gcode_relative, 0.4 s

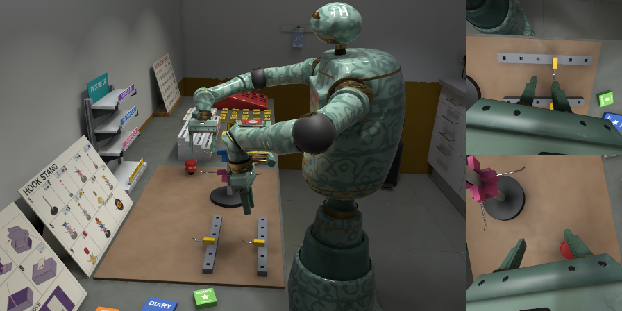R 540 -123 933, 0 43 -90, 100 1 0, 77. L 343 328 938, -18 4 -98, 20 98 1, 30. Base. Camera 327 1412 1549, 5 -92 -38, -100 -6 0

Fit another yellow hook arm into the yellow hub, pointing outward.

T2 G91 G1 X-12.3 Y29.9 Z-43.0 A0.7 B3.6 C9.7 S29.8
